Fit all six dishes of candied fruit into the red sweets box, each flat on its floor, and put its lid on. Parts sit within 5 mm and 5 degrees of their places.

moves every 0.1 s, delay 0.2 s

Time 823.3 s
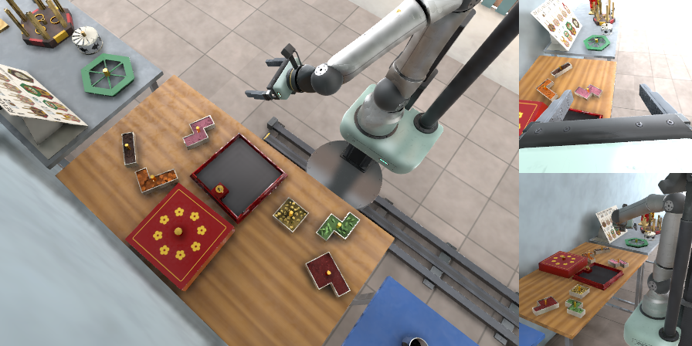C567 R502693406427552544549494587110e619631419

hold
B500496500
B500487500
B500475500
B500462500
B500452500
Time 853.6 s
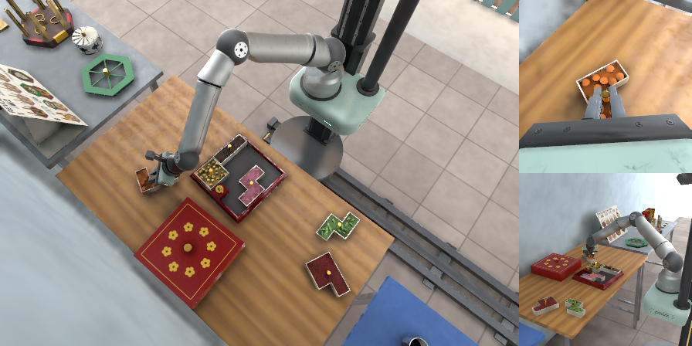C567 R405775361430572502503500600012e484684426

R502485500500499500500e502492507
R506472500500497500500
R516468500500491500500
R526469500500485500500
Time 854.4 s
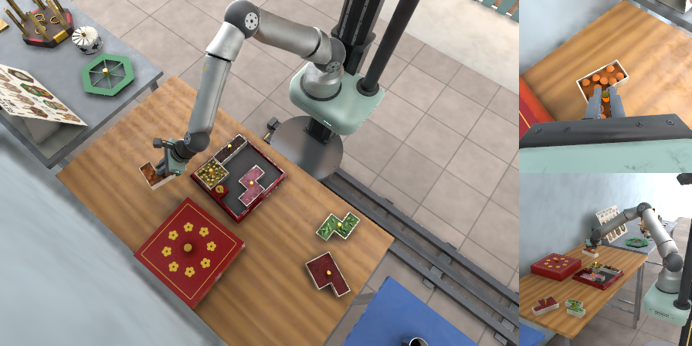C567 R418759361432572486480500598012e491669435

R532491501500482500500
R533492501500482500500
R533493502500482500500
R533494501500482499500e513487519
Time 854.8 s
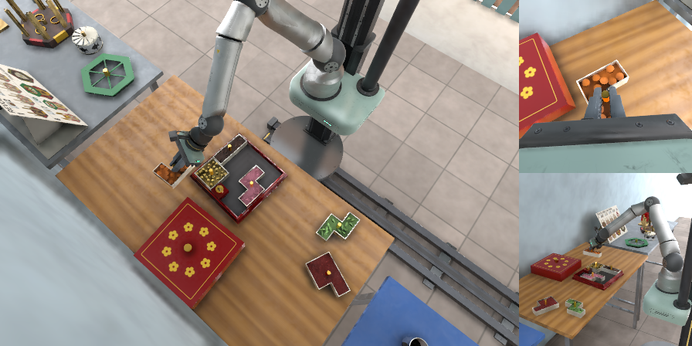C567 R432754361438572468453500588012e498658445

R532496502500482499500e511489519
R533496502500481500500
R534496502500481500500
R533497502500482500500
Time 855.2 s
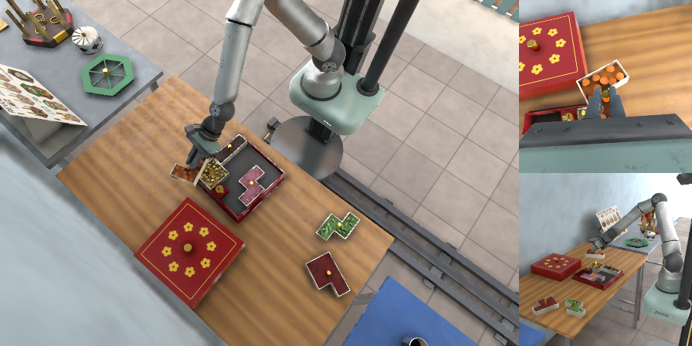C567 R447752362450572452431500572012e504652453

R533498502500482500500
R533499503500482500500
R534499503499482500500
R534500502499482499500
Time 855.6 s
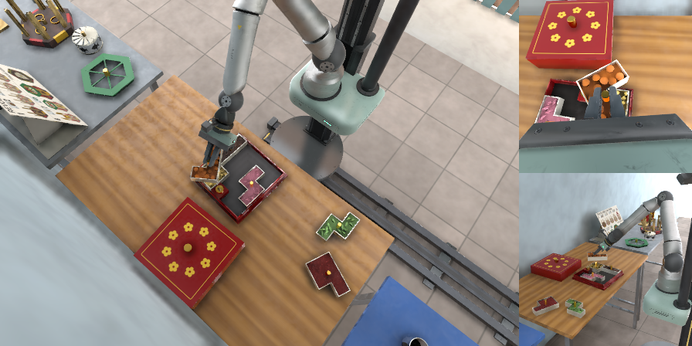C567 R462750363465572440413500550012e508649460

R534501503500482499500
R534501503500482500500
R533502503500482500500
R534503504500482500500
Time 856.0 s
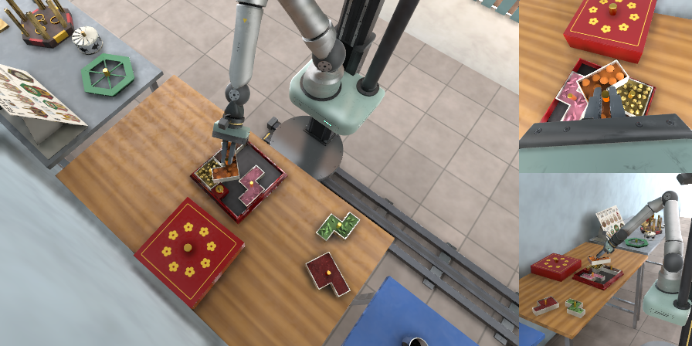C567 R477751364483572433403500524012e510648467

R535504503500481500500
R534506504500482500500
R534508504500482499500
R533510505500482499500
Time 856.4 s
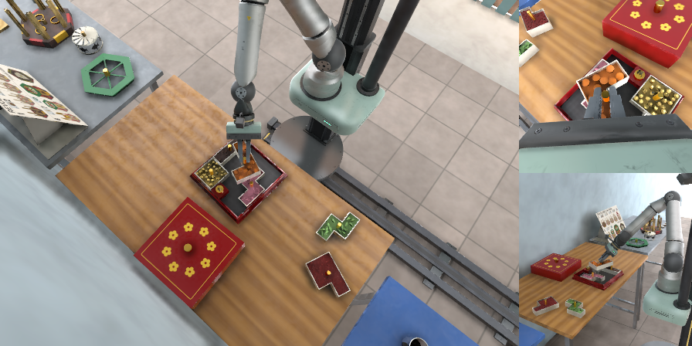C567 R492752366502572431400500496012e510648470

R528513504500484500500e492506495
R524516503500488500500e489508494
R515518502500493500500
R506517501500497500500
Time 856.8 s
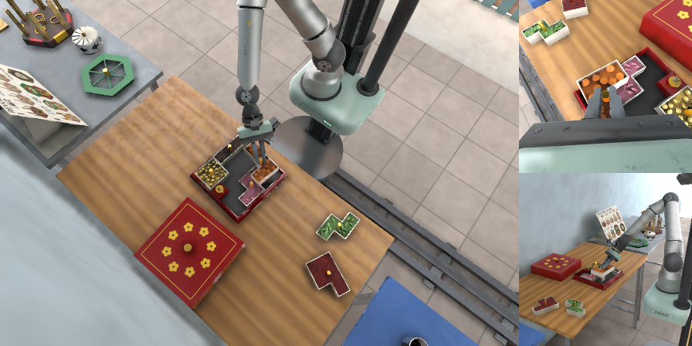C567 R506758367520572434404500471012e507651470

R502511501
hold
hold
hold
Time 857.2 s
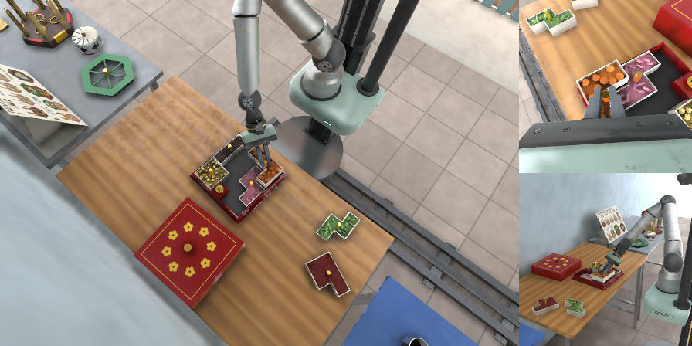C567 R509764368523572435406500467012e500656469

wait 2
R500501500
R500503499
R500504499
R500505500
R500505501
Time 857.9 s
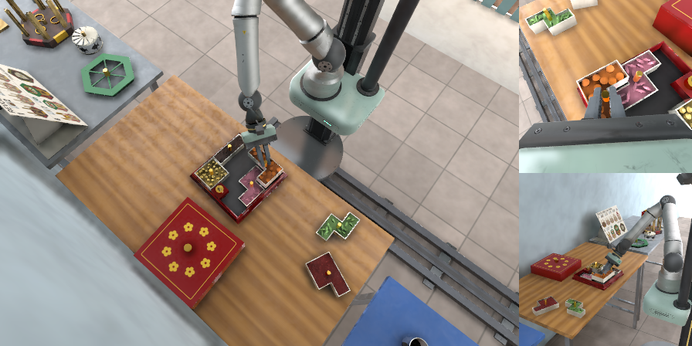C567 R509764368523572435406500467012e500657469

R500505500
R500506500
R500506500
R500505500
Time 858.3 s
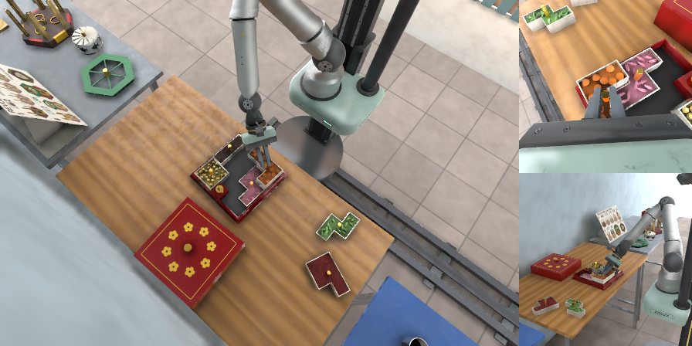C567 R509766368523572435406500467012e497659469

R500505500
R500505500
R500505500
R500505501
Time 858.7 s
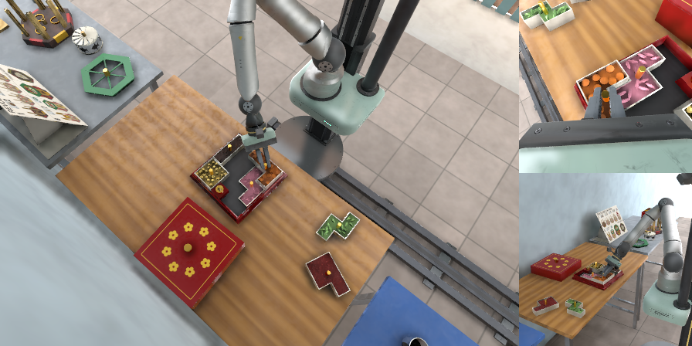C567 R509769368523572435406500467012e495661469

R500505501
R500504500
hold
hold
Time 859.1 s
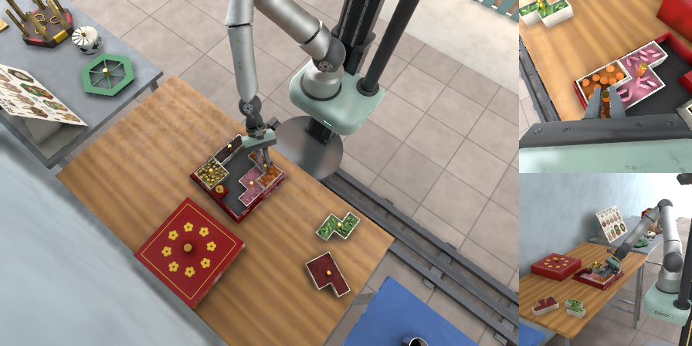C567 R509772368523572435406500467012e493664469

R500500500500500500514
hold
hold
R501491499
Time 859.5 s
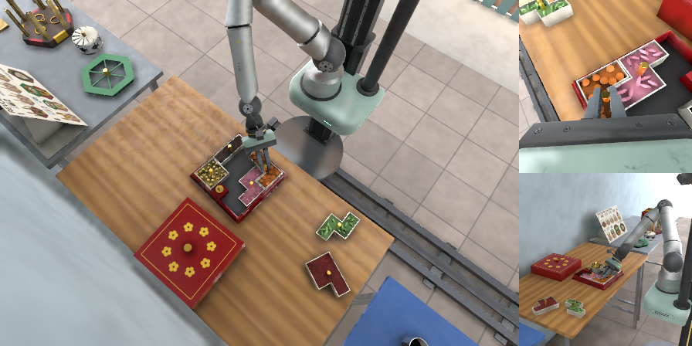C567 R509772368523572434406500467026e492665469

R503478497e521476495
R513473490500499500500e523475491
R526476479499499500510e515484486
R535484471499499499500
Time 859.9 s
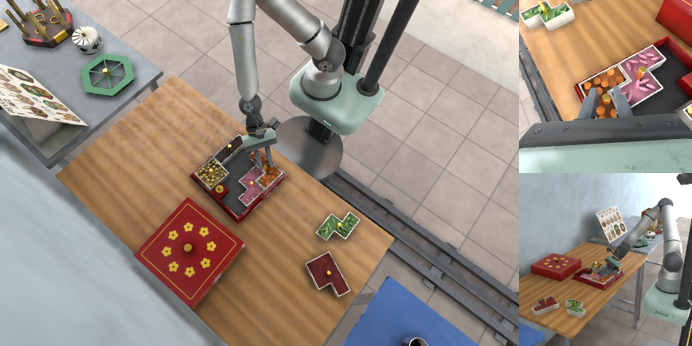C567 R509767367523572434406500467026e496660468

R539490468499498499500
R539495467498498500500
R540498467498499500500
R540500467498499499500
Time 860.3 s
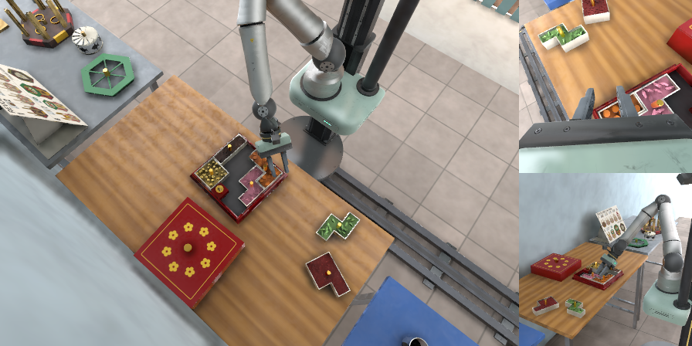C567 R524760356525571434406500465036e500655459

R540501467
R540503468499499499500
R540505468499498499500
R539506468
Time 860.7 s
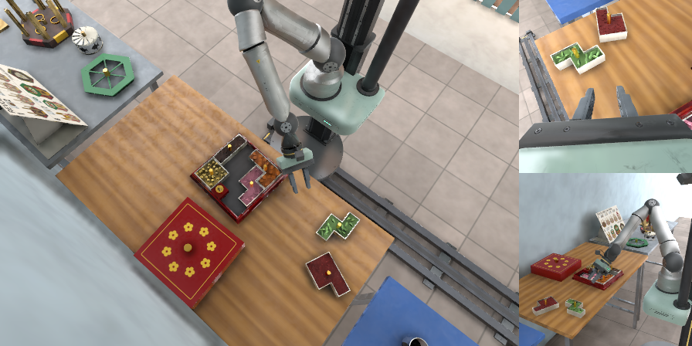C567 R541760341526569433407500463036e493664444

R539506468498499500500
R535507471498499500500
R529507476499499499500
R523507482
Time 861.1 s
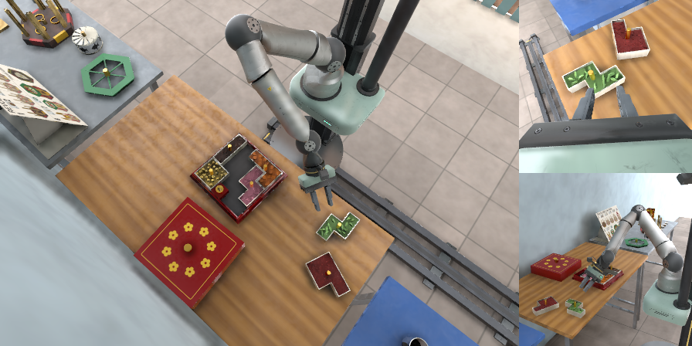C567 R559762326529568433408500461036e492674423

R516508486499499500500
R510506492
R504502497
hold
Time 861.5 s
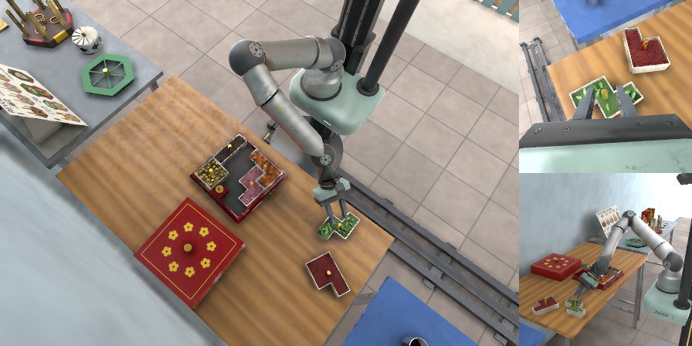C567 R570766318530567432408500460036e494681410

hold
R500501500
R502508497
R503515494
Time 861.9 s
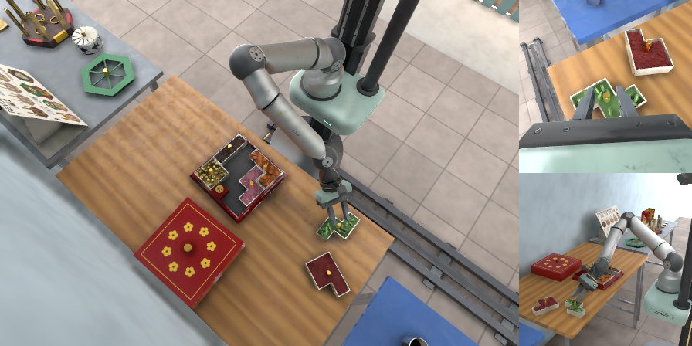C567 R571766317530567432409500460036e494682409

R502516494
R501514497
R500511499
R500507500
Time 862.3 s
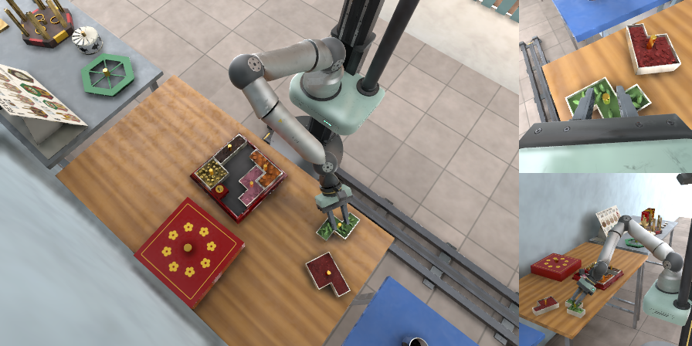C567 R572772315530567432409500460036e494687406

R500504500
hold
hold
R500499501500500500464
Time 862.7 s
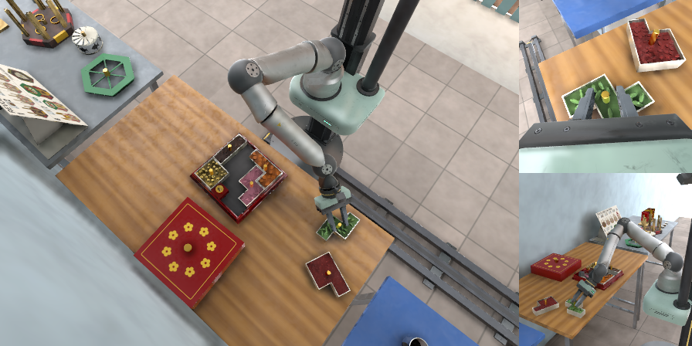C567 R572775315530567432409500460036e493691404

hold
R500500500
hold
R499498500500501500500
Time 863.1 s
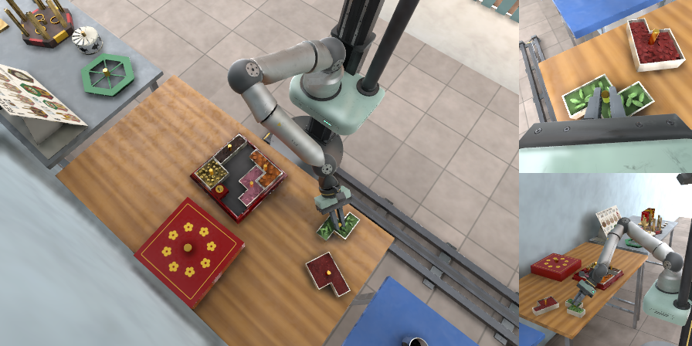C567 R572775315530567432409500460012e493691404

R495488501500503500500
R489477503500505500500
R479475506500510500500e497481520
R470478507500515500500
R465482508500518500500
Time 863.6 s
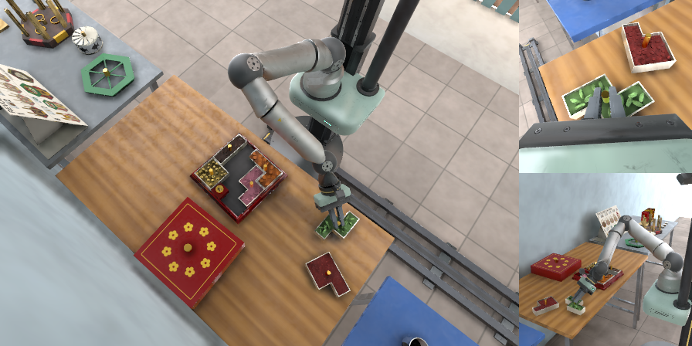C567 R569770315527567431407500464012e493686407

R465485509500518500500
R465488509500518500500
R465490509500518500500e496493517
R465491510500517500500e496495516
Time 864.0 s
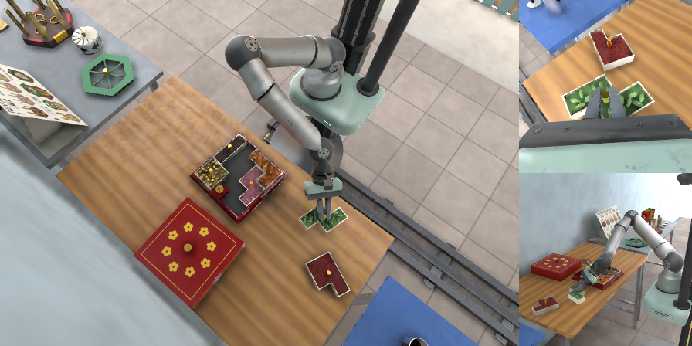C567 R555761319509567427401500488012e491680417

R464492510499517500500
R465493510500518500500
R465493510500518500500
R465493510500518501500e501493510
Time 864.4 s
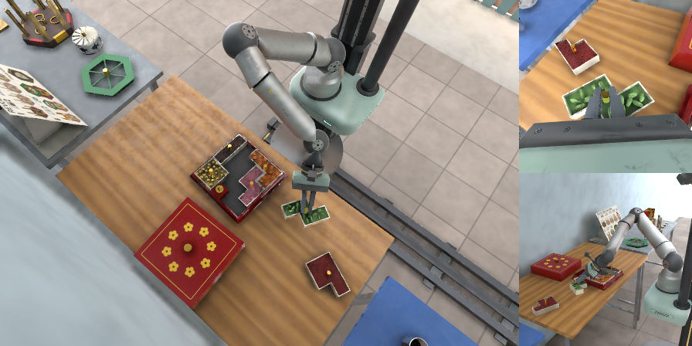C567 R539757323489567426401501515012e489676425

R465495511500518501500e500495509
R465496511500518500500e501494508
R465496512500517500500e502494507
R466497511500517500500e501496506
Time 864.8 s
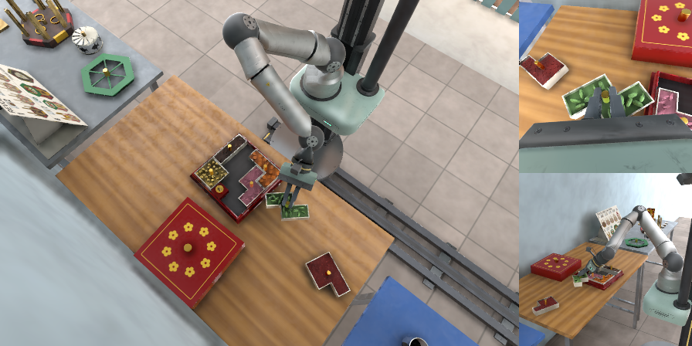C567 R523755328469567432409500542012e490673429

R465497511500518500500e501497504
R465498512500518500500e501497503
R466499513500518501500e500499502
R466501513500518501500e500501501
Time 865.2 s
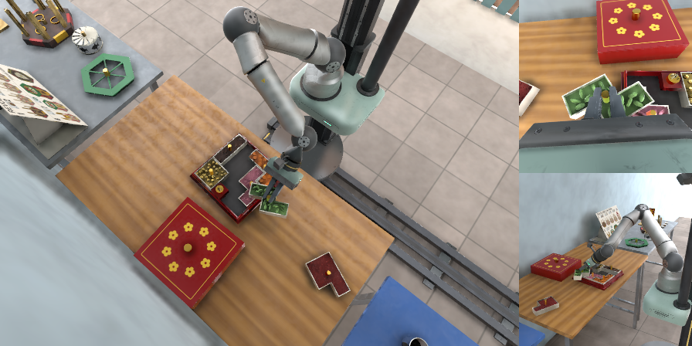C567 R507753333453567443424501565012e490671432

R466502512500517500500e499502500
R467504512500517500500e498503498
R468508512500517500500e497506496
R473511510500515500500e496509495
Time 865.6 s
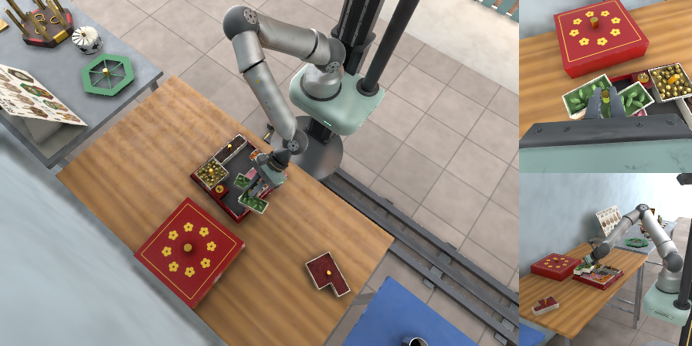C567 R492754339439567458444500583012e490671433

R478514509500512500500e495511494
R487517505500507500500e495511493
R495516502500503500500e495511493
R499510501
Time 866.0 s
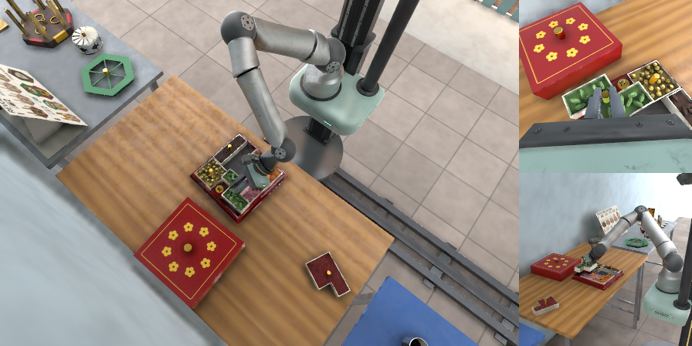C567 R480759344431567473464500593012e488675431

hold
hold
hold
R500500500
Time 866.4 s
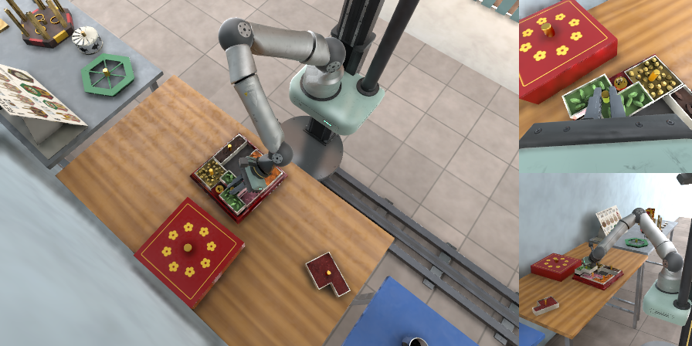C567 R478763344430567475466501594012e486678429

R500502501
R500504501
R500504500
R500505500
R500505500
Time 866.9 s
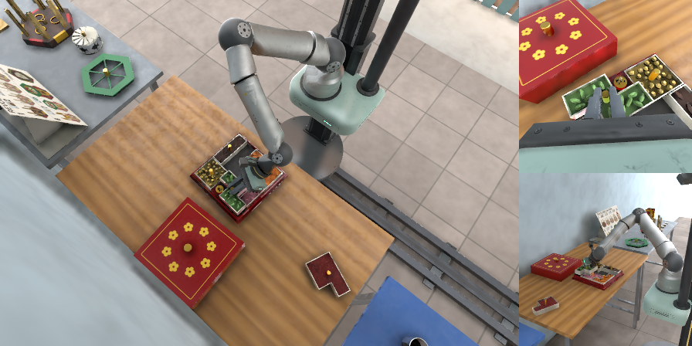C567 R478764344430567475466500594012e486678429

R501505500
R501505500
R500506500
R499506500
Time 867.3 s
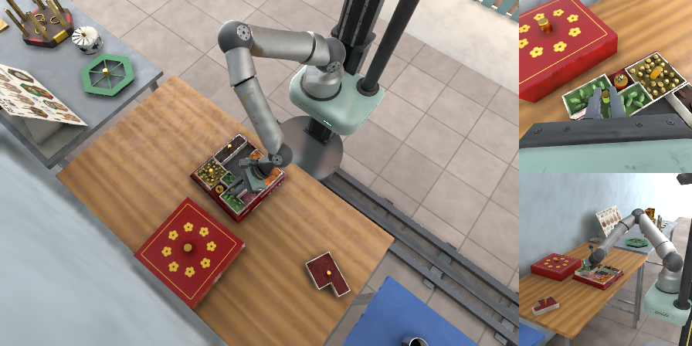C567 R478767344430567475466500594012e486680428

R500505500
R500505500
R500505500
R500505500
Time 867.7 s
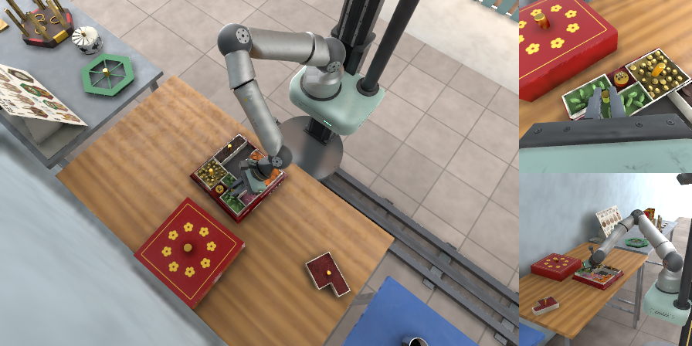C567 R478769344430567475466500594012e485681427

R501505500
Re498505499
hold
hold
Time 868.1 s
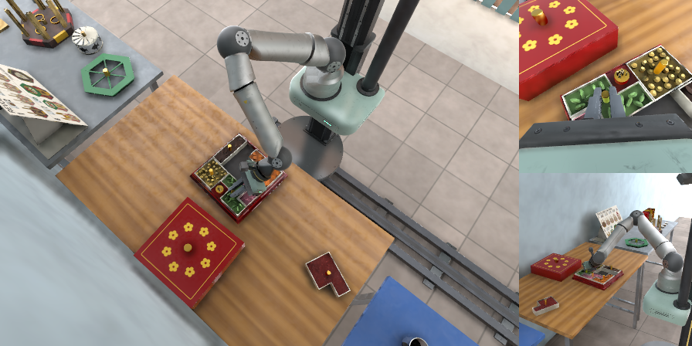C567 R478772344430567475466500594012e485682426

R500500500500500500514
hold
hold
hold
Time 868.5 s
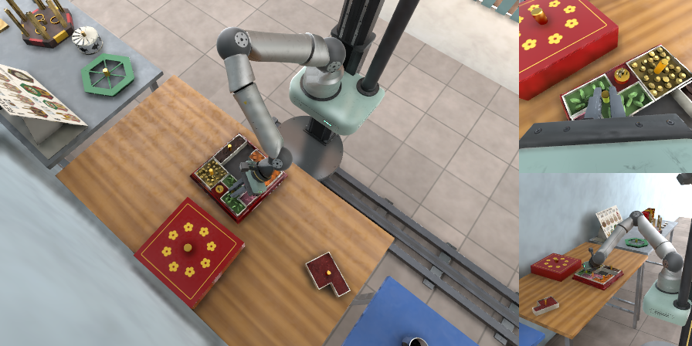C567 R479772344430567475466500594018e485683426

R500497500
R502486498
R508475494
R521475483500501500500e512490486
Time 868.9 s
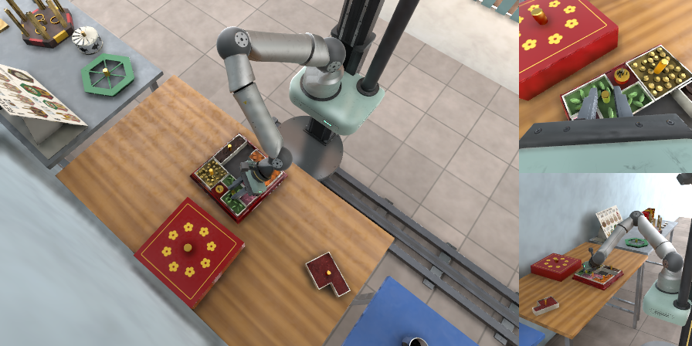C567 R478771344430567475466500594026e485683426

R532481473500502500510e514499471
R538487468500503500500e517503462
R540492467500503501500e520506458
R540496466500503501500e522509458
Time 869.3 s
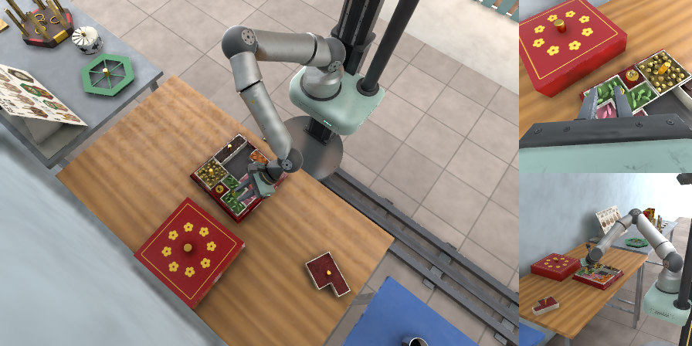C567 R487762337430567476468500595035e490679421

R540498467e524511459
R540499467499502500500e526512461
R540501467499503500500e528514461
R540502467500503500500e531516462
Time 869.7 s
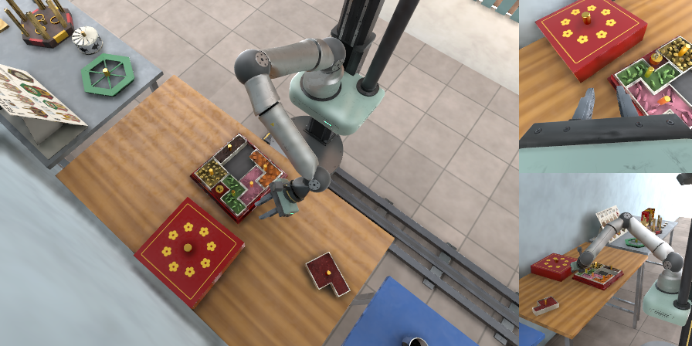C567 R505759322428567479471500596036e499682402

R540502467500502501500e533517464
R540503467500502501500e536518466
R540503467500502500500e538519468
R540505467500502500500e541519471
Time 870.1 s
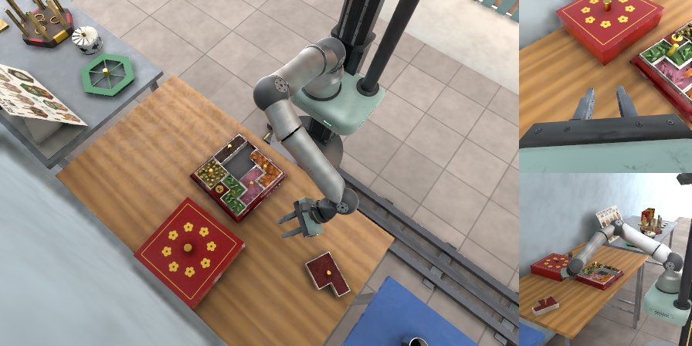C567 R523760308427566482476500597036e513689385

R539505467499502500500e544521472
R540506467499502500500e547523475
R538507469500502501500e549523480
R533507473500501501500e547522483
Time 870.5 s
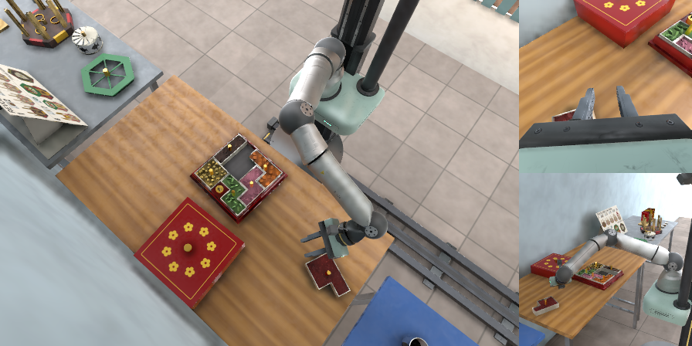C567 R540762293427566485480500598036e531698372

R527506477499501500500e541520488
R520506483499501500500e533518492
R514506488
R506503494
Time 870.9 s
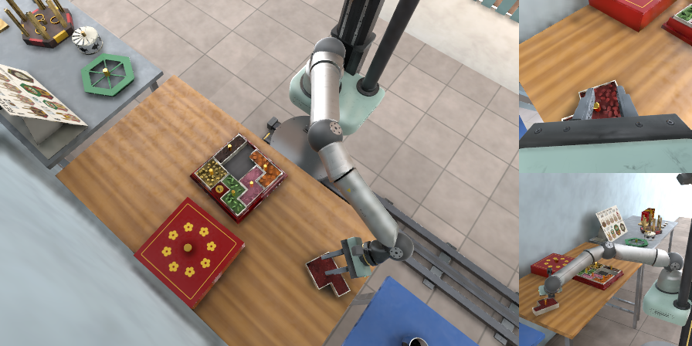C567 R555765281426566487483500598036e552708364

R501501498
hold
hold
R497508499
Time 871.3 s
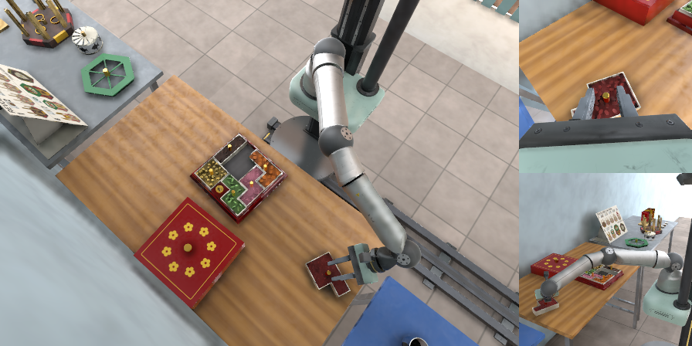C567 R559766278426566487483500599036e559712363

R493516499
R493517499
R497513500
R499511500
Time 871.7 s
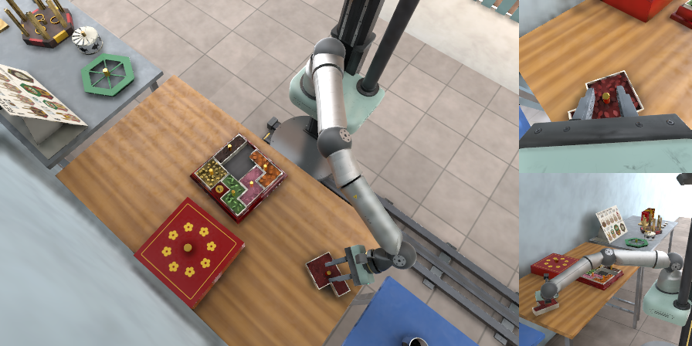C567 R557771277426566487483500599036e558714363

R500508500
R500504500
hold
hold
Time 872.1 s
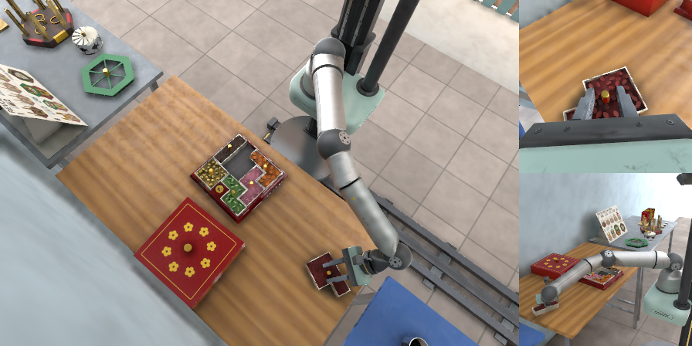C567 R557775277426566487483500599036e558716362

R500499500500500500464
hold
R500500500
hold
